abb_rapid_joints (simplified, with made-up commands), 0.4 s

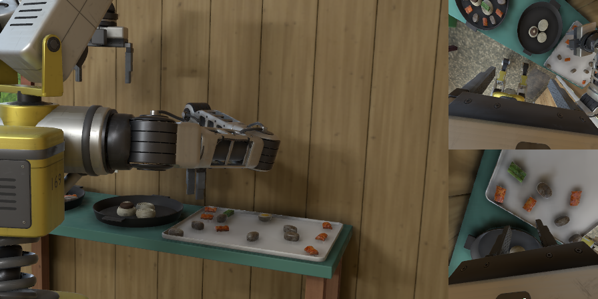R joints 79 43 -71 83 -99 101 -81, 512 -248 73, -1 0 -100, -87 -50 0, 51. L joints 132 0 -92 58 128 -110 64, 402 -31 372, 0 0 -100, 0 -100 0, 110. Torso joints 338. Base. Camera -944 -415 422, 99 6 -16, 7 -100 3
T_ROB_R: MoveAbsJ [78.9,42.7,-70.9,83.5,-99.2,100.5,-81.5], v10, fine, tool0;
T_ROB_R: g_MoveTo 51.0;
T_ROB_L: MoveAbsJ [132.3,-0.1,-91.8,57.6,128.2,-109.8,64.0], v10, fine, tool0;
T_ROB_L: g_MoveTo 110.0;
Set_torso [338.0];
Set_base [0.0,0.0,0.0];

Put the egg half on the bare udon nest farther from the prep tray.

T_ROB_R: MoveAbsJ [78.4,51.8,-69.4,77.7,-99.1,99.5,-86.3], v300, fine, tool0;
Set_base [-0.1,0.0,0.0];
